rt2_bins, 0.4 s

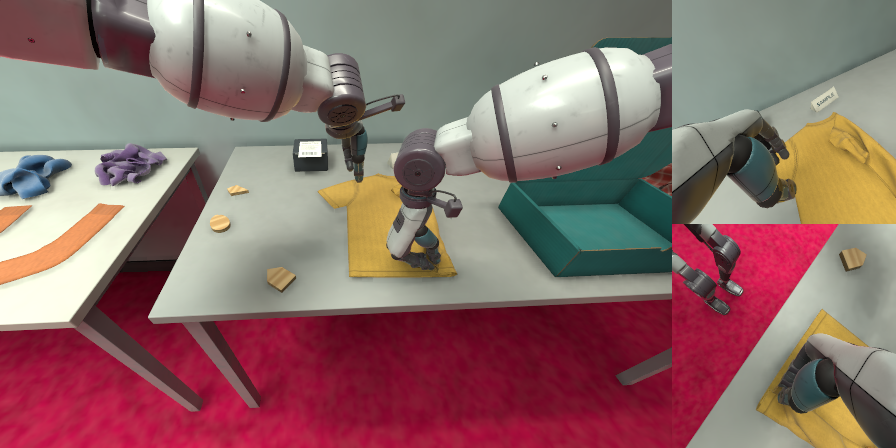R 611 -255 35, -3 -69 -72, 2 72 -69, 0, tips 19 54 153, 26 68 156, 4 63 156. L 830 -112 148, 0 -17 -99, -100 1 0, 36, tips 21 -30 153, 30 -86 155, 6 -86 155. Base. Head -5 42. Camera 248 -6 491, 74 -7 -67, -9 -100 0

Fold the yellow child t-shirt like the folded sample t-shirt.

0 128 129 128 125 128 128 255 128 128 128 128 128 128 128 128 128 128 128 128 128 128 128 178 128 128 128 128 128 128 128 128 128 128 128 128 128 128
